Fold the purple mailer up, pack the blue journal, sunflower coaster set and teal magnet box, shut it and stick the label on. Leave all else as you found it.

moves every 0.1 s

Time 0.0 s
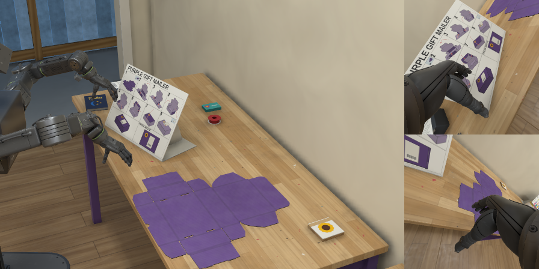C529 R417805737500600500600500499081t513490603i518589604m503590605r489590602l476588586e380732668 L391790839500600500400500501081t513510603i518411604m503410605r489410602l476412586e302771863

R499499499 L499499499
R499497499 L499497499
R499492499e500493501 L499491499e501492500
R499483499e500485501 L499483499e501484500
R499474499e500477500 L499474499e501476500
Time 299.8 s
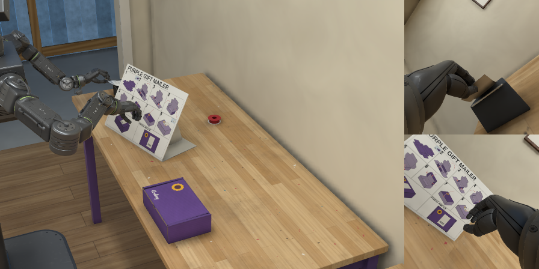C529 R429779774524594524567466566012t513527605i518552605m503552605r490552602l477554592e387742674 L383803918577553535451585479000t513464603i517455605m504455604r490458601l477457592e285747898

L481466491
L480462491
L481456492
L483449493
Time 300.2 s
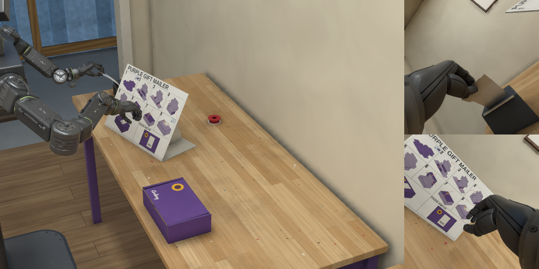C529 R429779774524594524567466566012t513527605i518552605m503552605r490552602l477554592e387742674 L377792916577553535451584478000t513464603i517455605m504455604r490458601l477458592e274740898

L487434494499500502500
L490419496498499504500
L492409496497500506500
L493407495497501507500e460480486
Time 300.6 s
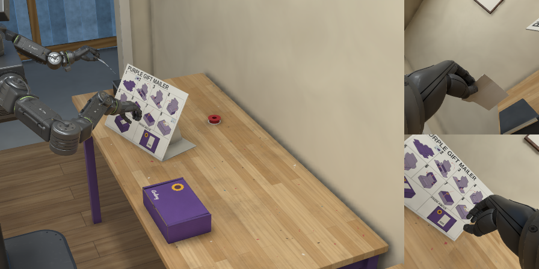C529 R429779774524594524567466566012t513527605i518552605m503552605r490552602l477554592e387742674 L374774915575556535449583476000t513464603i517455605m504455604r490458601l477458592e261732895

L496415490497503507500e470487488
L499426485497505505500
L503437475497507504500
L507444465498507504500
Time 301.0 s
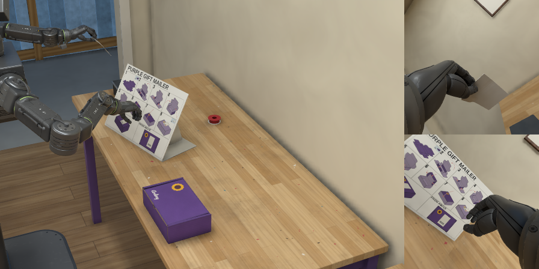C529 R429779774524594524567466566012t513527605i518552605m503552605r490552602l477554592e387742674 L373746911571563531442578475000t513463603i517455605m504455604r490458601l477458592e254728891

L512450454498508504500
L516454443499509504500
L520461433499510503500
L523466424500511503500
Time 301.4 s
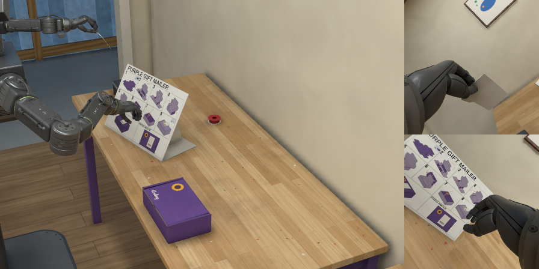C529 R429779774524594524567466566012t513527605i518552605m503552605r490552602l477554592e387742674 L378732896571566523437575479000t513463603i517455605m504455604r490458601l477458592e258727894

L527474415500513502500
L529481409500514502500
L524488424500512501500e564505512
L515493450e543502507
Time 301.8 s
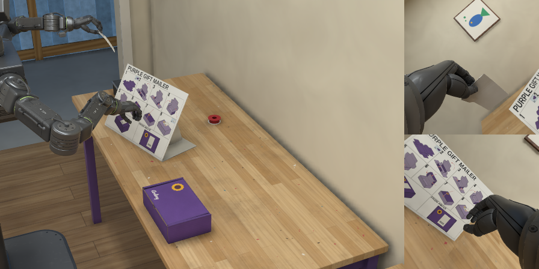C529 R429779774524594524567466566012t513527605i518552605m503552605r490552602l477554592e387742674 L388725871572568514433573487000t513463603i517455605m504455604r490458601l477458592e277730899

hold
hold
hold
hold
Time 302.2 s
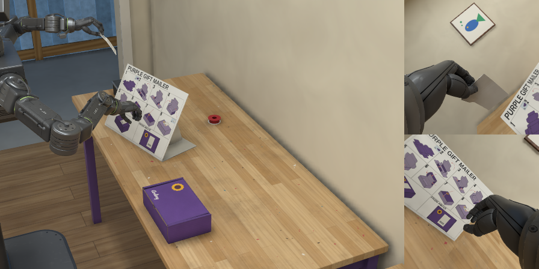C529 R429779774524594524567466566012t513527605i518552605m503552605r490552602l477554592e387742674 L390724865572568512433573489000t513463603i517455605m504455604r490458601l477458592e282730900

hold
B500498500
B499493500
B499486500
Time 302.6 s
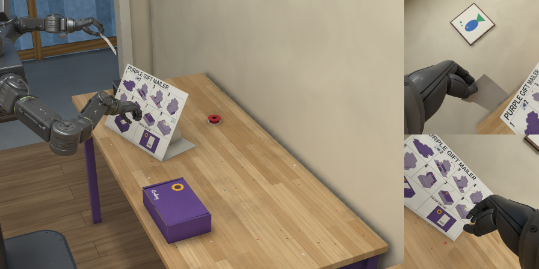C529 R429779773524594524567466566012t513527605i518552605m503552605r490552602l477554592e387742673 L390724864572568511433573489000t513463603i517455605m504455604r490458601l477458592e282730899

B498478500
Lt500489496i500510496m500505498 B498471500
B497465501
B497459501
